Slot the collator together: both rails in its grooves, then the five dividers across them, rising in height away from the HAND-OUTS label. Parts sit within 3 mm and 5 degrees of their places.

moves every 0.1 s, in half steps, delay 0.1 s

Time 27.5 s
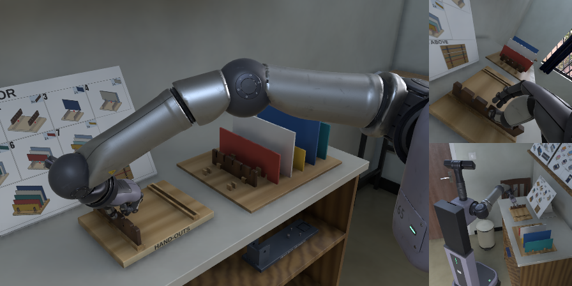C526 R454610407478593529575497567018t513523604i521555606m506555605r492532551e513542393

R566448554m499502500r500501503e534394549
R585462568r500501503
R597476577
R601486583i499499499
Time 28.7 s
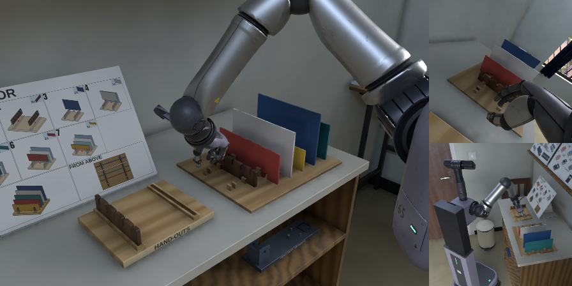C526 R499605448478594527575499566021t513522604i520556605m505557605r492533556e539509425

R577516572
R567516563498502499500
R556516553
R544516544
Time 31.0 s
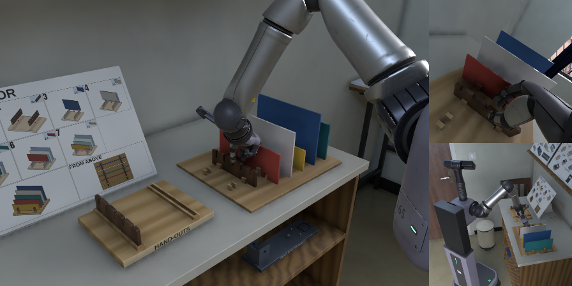C526 R515615465478594526576500565015t513525604i520553605m505552605r492533556e545512434

R499524498t500503500i500497500m500495500
R501516498t500503500i500497500m500495500
Rt499504500i500496500m500495500
Rm500495499
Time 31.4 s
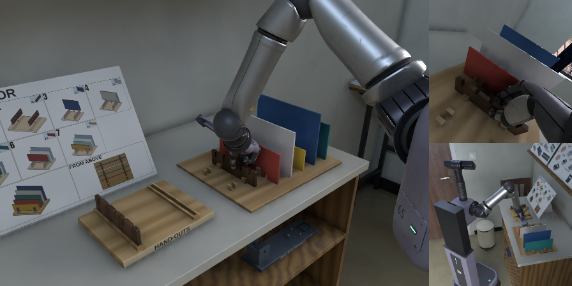C526 R515619465478594526576500565008t513528604i520550605m505547606r492533556e543514435

Rt500499500i500496500m500500499
Ri500496500m500500499
hold
Ri500496500
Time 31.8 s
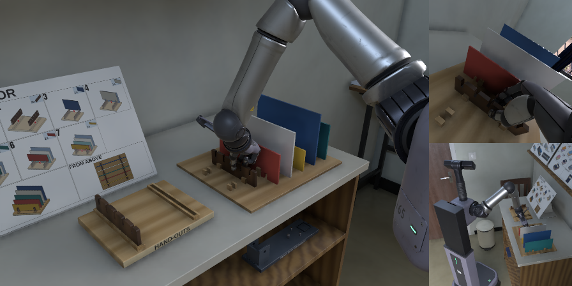C526 R515619465478594526576500565007t513527605i520546605m505547605r492533556e543514435

Rt500506499i500499499m500498499
Rt501514496i499496498m500495498r500500498
Rt502520493i498493496m499492496
Rt502519492i498491496m499491495r500500497
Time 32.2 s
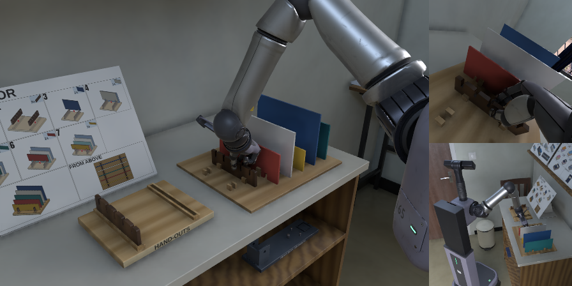C526 R515619465478594526576500565004t513530604i520546605m505547605r492534555e543514435

Rt502518493i498490496m499490495
Rr500500498
Rr500500498
Rr500500498
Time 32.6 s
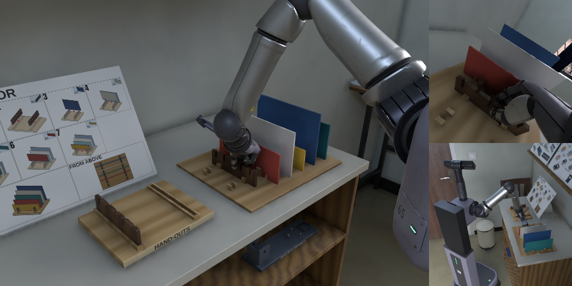C526 R515619465478594526576500565003t513530604i520546605m504546605r492534551e543514435

hold
Rr500500498
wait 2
R499474496r500501498
R496452493
R483434479
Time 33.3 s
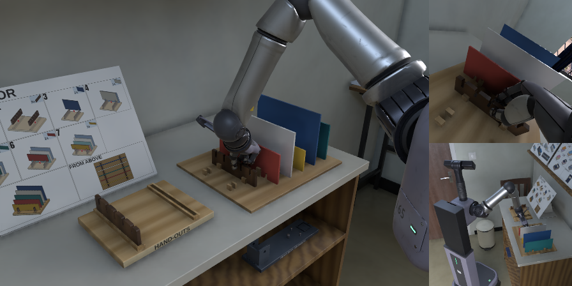C526 R515618465478594526576500565003t513530604i520546605m504546605r492534548e545512434

R466432459
R445436439499500502500m500491496r500501499
R428444425498498501500
R416450416493496502500
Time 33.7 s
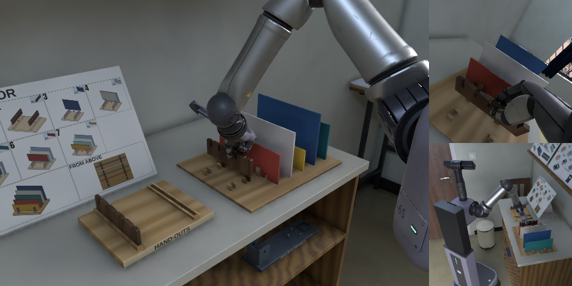C526 R509607458477594526576501565003t513530604i520546605m504546605r492535547e546507430

R410456414489496503500
R409462416486496506500
R412470421486496506500
R421482428488496505500
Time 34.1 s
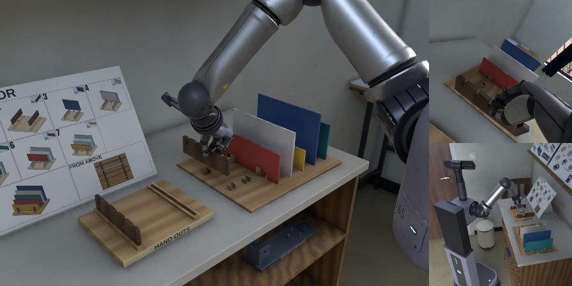C526 R494600444475595520574506567003t513530604i520546605m504546605r492535547e541508425

R429494434490496506500
R445510443
R459520453
R478526469
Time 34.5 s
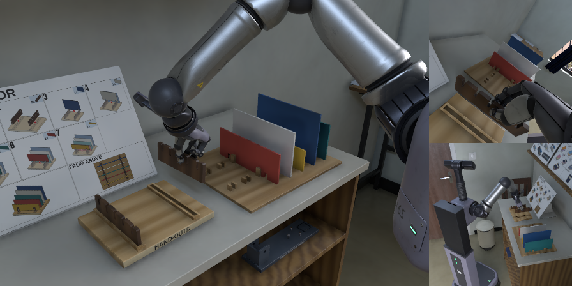C526 R482599433472595514573511568003t513530604i520546605m504546605r492535547e535511421

R488524482
R498516493
R501508498
hold
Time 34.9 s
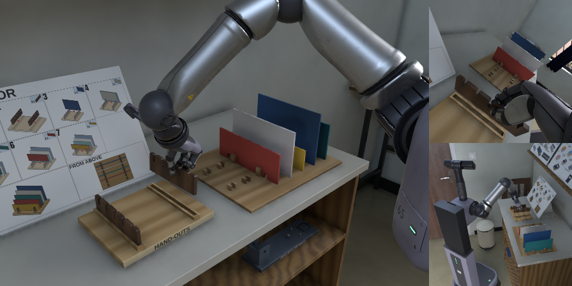C526 R480603430472595514573512568003t513530604i520546605m504546605r492535547e532514420

hold
hold
Rt501518493m500491495r500498501
hold
hold
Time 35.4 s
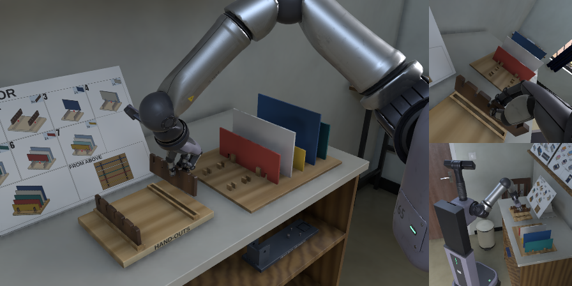C526 R480604431472595514573512568003t513530604i520546605m505546605r492534548e532514420

Rr500498501
Rr500498501
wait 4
R501518498495500503500
R500536500492498506500
R502550501
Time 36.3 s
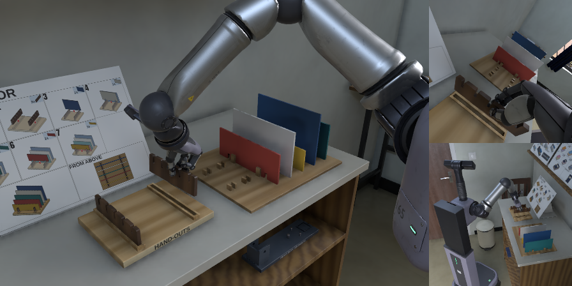C526 R480604430471595513573512568003t513530604i520546605m505546605r492532549e532514420

R502550499
R503538497
R501526496
R504512501
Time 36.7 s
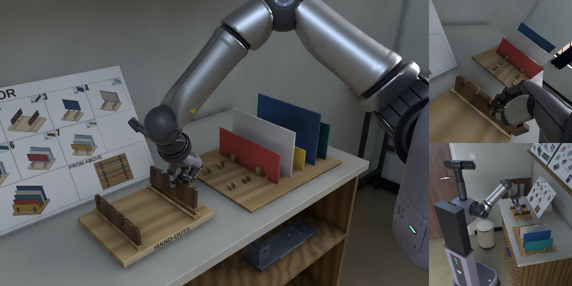C526 R480613431469595510572516568003t513530604i520546605m505546605r492532549e529518421

R505506504
R505502505
R499502504502500499500
R496504501507500496500
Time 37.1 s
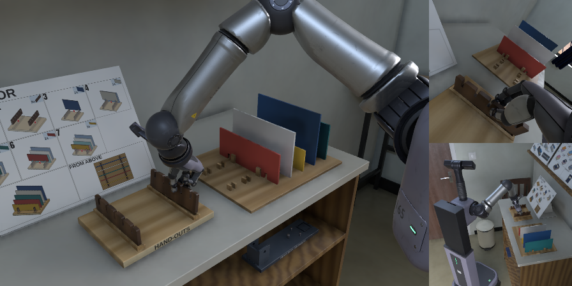C526 R480614431469595510572516568003t513530604i520546605m505546605r492532549e529519422

R494504498512500495500
R495506496514500496500e480508469
R498508493513500497500
R498510491516500494500
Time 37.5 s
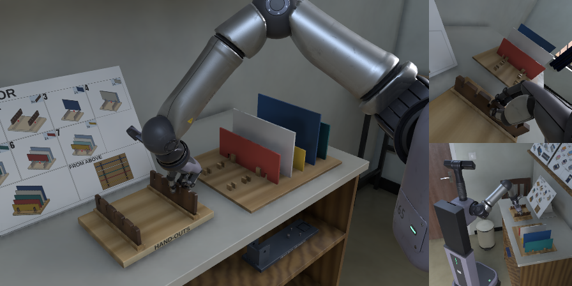C526 R479615431472595516572510569003t512530604i520546605m505545605r492532549e526520417

R497512489517500490500
R498510491
hold
R501502496502500499500
